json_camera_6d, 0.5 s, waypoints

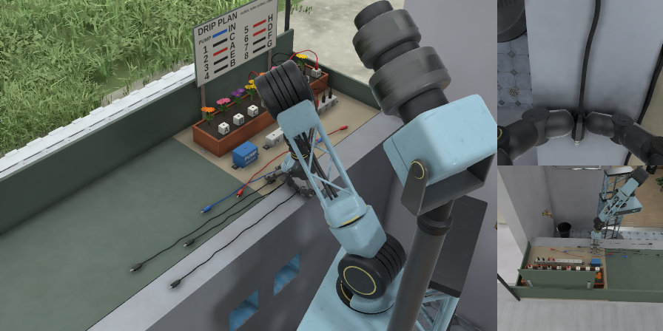R 182 90 1980, 6 70 71, -74 -45 51, 11, tips 0 -19 158, 30 124 158, 0 15 160, -30 124 157. Camera 2276, 0 -76 -65
{"arm": {"position": [0.182, 0.090, 1.980], "rotation": [-0.674, 0.553, -0.491, -0.736, -0.447, 0.508], "gripper": 0.011, "thumb": [0.000, -0.019, 0.158], "index": [0.030, 0.124, 0.158], "middle": [0.000, 0.015, 0.160], "ring": [-0.030, 0.124, 0.157]}}

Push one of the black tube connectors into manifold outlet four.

{"arm": {"position": [0.182, 0.092, 1.981], "rotation": [-0.672, 0.556, -0.490, -0.738, -0.440, 0.513], "gripper": 0.000, "thumb": [0.000, -0.003, 0.148], "index": [0.030, 0.112, 0.168], "middle": [0.000, -0.010, 0.142], "ring": [-0.030, 0.113, 0.166]}}
